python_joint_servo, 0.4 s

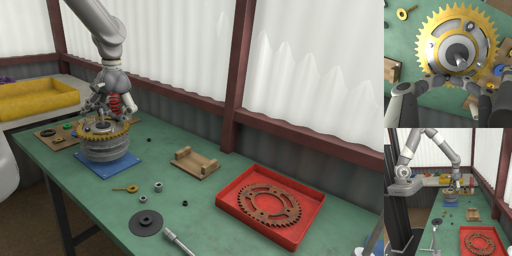R joints -42 23 -23 119 1 47 -117, 486 177 880, 0 0 -100, -43 90 0, 7, tips 0 -17 158, 30 120 161, 0 13 160, -30 120 160. Torso joints 704. Base. Camera 140 -581 1243, 61 66 -44, 75 -66 5
arm.servo_j([-0.737, 0.407, -0.394, 2.071, 0.024, 0.818, -2.040])
arm.gripper.move(0.007)
arm.move_thumb(0.000, -0.017, 0.158)
arm.move_index(0.030, 0.120, 0.161)
arm.move_middle(0.000, 0.013, 0.160)
arm.move_ring(-0.030, 0.120, 0.160)
torso.move(0.704)
base.move(0.000, 0.000, 0.000)

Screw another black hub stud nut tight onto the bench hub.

arm.servo_j([-0.918, 0.455, -0.611, 2.066, 0.163, 0.851, -1.285])
arm.gripper.move(0.000)
arm.move_thumb(0.000, -0.011, 0.155)
arm.move_index(0.030, 0.108, 0.169)
arm.move_middle(0.000, 0.004, 0.156)
arm.move_ring(-0.030, 0.116, 0.164)
